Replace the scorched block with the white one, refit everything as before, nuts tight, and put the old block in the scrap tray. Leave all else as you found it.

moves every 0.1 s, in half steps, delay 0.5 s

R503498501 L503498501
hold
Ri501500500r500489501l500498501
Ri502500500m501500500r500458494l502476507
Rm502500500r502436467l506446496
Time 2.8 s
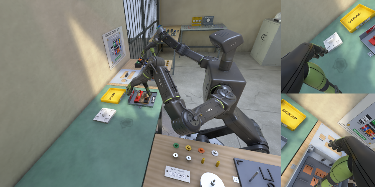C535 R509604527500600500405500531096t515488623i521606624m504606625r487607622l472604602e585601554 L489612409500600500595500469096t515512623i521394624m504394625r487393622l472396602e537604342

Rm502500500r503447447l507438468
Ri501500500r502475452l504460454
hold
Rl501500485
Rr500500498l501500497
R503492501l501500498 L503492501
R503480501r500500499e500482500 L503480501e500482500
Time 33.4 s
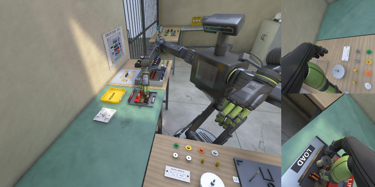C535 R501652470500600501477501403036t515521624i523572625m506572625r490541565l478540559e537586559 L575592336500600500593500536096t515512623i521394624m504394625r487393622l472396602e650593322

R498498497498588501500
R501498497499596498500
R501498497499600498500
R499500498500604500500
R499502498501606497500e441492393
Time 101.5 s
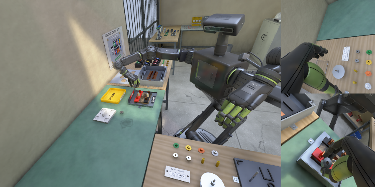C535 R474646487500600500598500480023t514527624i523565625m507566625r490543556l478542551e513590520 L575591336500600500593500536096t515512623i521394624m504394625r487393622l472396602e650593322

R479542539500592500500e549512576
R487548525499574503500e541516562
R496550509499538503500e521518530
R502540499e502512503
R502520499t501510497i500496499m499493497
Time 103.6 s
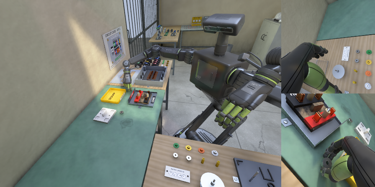C535 R462665506500600500504500400023t515527624i524565625m506566625r490543556l478542551e527598549 L575591336500600500593500536096t515512623i521394624m504394625r487393622l472396602e650593322

Rt501513497
hold
hold
Rm500493498
hold
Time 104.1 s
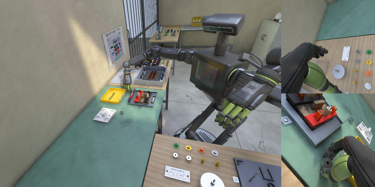C535 R462667506500600500504500400023t515527624i524564625m506565625r490543556l478542551e526599549 L575591336500600500593500536096t515512623i521394624m504394625r487393622l472396602e650593322

Rt501509497i499497499m500495498
Rt500503499i500499499m500498499
Rt500499500i500501500m500501500
R503494501t500497500i500503500m500503500
R503488501t500495500i500505500m500505500
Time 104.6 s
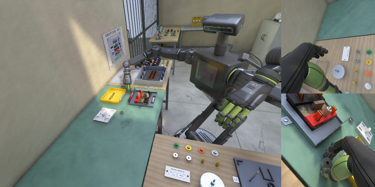C535 R462667506500600500504500400023t515528624i524565625m506566625r490543556l478542551e527599549 L575591336500600500593500536096t515512623i521394624m504394625r487393622l472396602e650593322

R501466502t500494500i500506500m500506500r500499502l501498504
R503444498500506500500t500496500m500504500r500498506l500499503
R515430486500534500500r500499505l501498506
R531428474500562500500r500499503
R542440465498568501500r500500502l500500503e562472558
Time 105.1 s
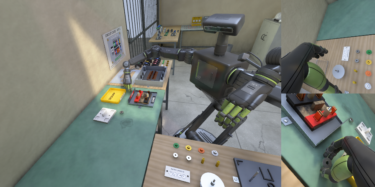C535 R462667506500600500504500400028t515525624i524567625m506568625r490543556l478542551e527599549 L575591336500600500593500536096t515512623i521394624m504394625r487393622l472396602e650593322

R548456456498564501500r500500502l500500502e550482542
R549468451499560498500r500500502l500500502
R551474450497558499500r500500502
R551480452497556499500r500500502
R551482452499554498500
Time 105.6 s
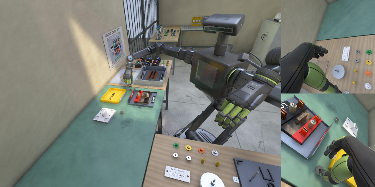C535 R467651502500600501473501404037t515521624i524572625m506573625r490541561l479540557e534593558 L575591336500600500593500536096t515512623i521394624m504394625r487393622l472396602e650593322

R552486451499558498500r500500502l501499501e488498491
R553488449499560498500r500499501e471502480
R555494448499562498500e454488460
R557502444497566499500
R559508443498570501500
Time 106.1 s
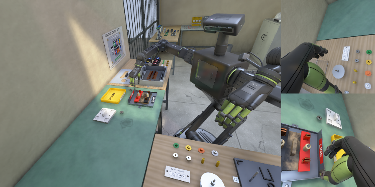C535 R480644490500600500427500432037t515521624i524572625m506573625r490541565l478540559e544591566 L575591336500600500593500536096t515512623i521394624m504394625r487393622l472396602e650593322

R546518453499574498500
R532530468499576498500
R518524484499552498500
R505508497500520500500
hold
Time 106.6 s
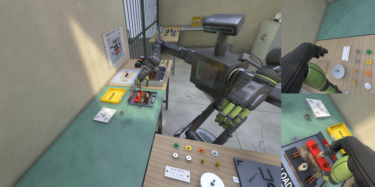C535 R495643475500600500401500484037t515521624i524572625m506573625r490540566l479539560e535588557 L575591336500600500593500536096t515512623i521394624m504394625r487393622l472396602e650593322

hold
hold
hold
hold
hold
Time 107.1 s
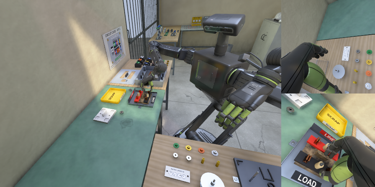C535 R501648469499600500404499528037t515521624i524572625m506573625r490540566l479539560e521585537 L575592335500600500593500536096t515512623i521394624m504394625r487393622l472396602e650593322

hold
R501510502t500504500i500497500m500495500e499496498
R501520502
R502530503t500504500i500496500m500496500
R502536503t500503499i500499500m500499499
R501532502t500501500i500499500m501500500
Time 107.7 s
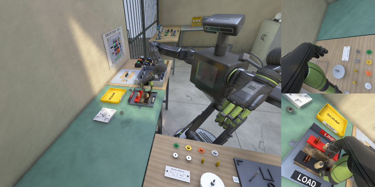C535 R501648469500600500404500528037t515521624i524572625m506573625r490540566l479539560e521585537 L575591336500600500593500536096t515512623i521394624m504394625r487393622l472396602e650593322

R501524502500502500500t500504499i500499500m500497499l500501499
R501512502t501510498i499496499m500494498r500500497l500500498
Rt500498500i500501500m500501500r500500501l500501500
Rt500503500i500498500m500499500r499500500l500500499
Rt499494502i501502501m500504502r500500502l500500501
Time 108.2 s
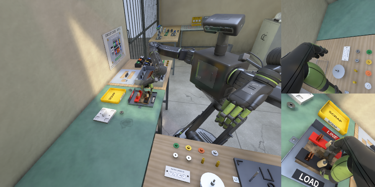C535 R501654469500600500404500528029t515525624i524569625m506568625r490540566l479539560e520587537 L575591336500600500593500536096t515512623i521394624m504394625r487393622l472396602e650593322

Rt500501501i500497501m500497501
Rt500502501i500497501m500496501
Rt500504500i500495500m500495500
Rt500504500i500494500m500495500
Rt500504500i500494500m500494500
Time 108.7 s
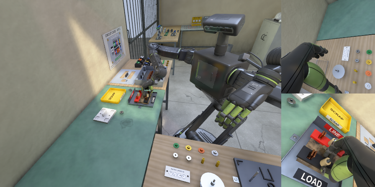C535 R501658469500600500404500529024t515528623i523568625m506567624r490540566l479539559e519589536 L575591336500600500593500536096t515512623i521394624m504394625r487393622l472396602e650593322

Rt500504500i500494500
Rt499500500i500498499m500499499
Rt500505498i499496498m500497498r500500499
Rt501510497i499495498m500495497r500500497l500500498
Rt501511496i499494498l501500497
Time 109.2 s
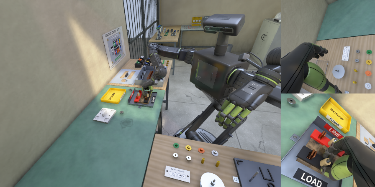C535 R501658469500600500404500529017t515531624i524563626m506562625r490540566l479539559e519589536 L575591336500600500593500536096t515512623i521394624m504394625r487393622l472396602e650593322

R503494501t501508498i499495499r500500497
R503476501r500500497l501501497
R501456502r500500497
R501444502i499494498m499495498r500500497l500500498
R501436502i499495498r500500497l500500498e510468508
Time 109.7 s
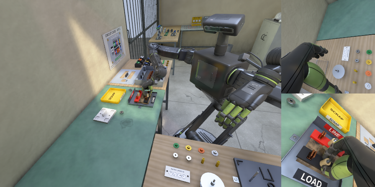C535 R501658469500600500404500529013t515532624i524560625m507560626r490540566l479539559e519589536 L575591336500600500593500536096t515512623i521394624m504394625r487393622l472396602e650593322

R501420502500498500500e514460510
R498406501500496500500i499496499r500501497l500501498e517458513
R497398502500494500500e519458512
R496394500500494500500e519458507
R492392498500496500500m500496499r499501499l500501499e515458502
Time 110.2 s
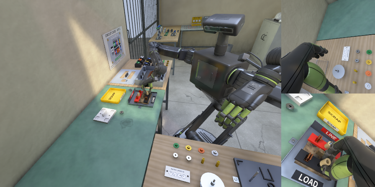C535 R501650469500600500404500529012t515533624i524560626m507560625r491540561l479540555e520586537 L575591336500600500593500536096t515512623i521394624m504394625r487393622l472396602e650593322

R490392495500496500500e514460496
R484394493500494500500e513460490
R481396493500494500500r500502499l500501499
R475396490500494500500
R468400487500496500500e515446472
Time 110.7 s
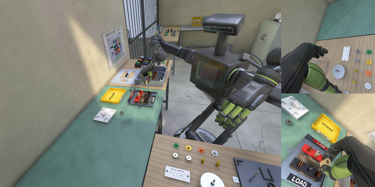C535 R501627469500600500403500526012t515533624i524559626m506559625r491541557l479541552e525574540 L575591336500600500593500536096t515512623i521394624m504394625r487393622l472396602e650593322

R457406480500496500500e515444463
R447416474501494502500e502462454
R430452466501494502500e486484447
R418494462498496501500t501510497i499495498m500495498e478500445
R421538464498496501500t501512497i499494498e473518460
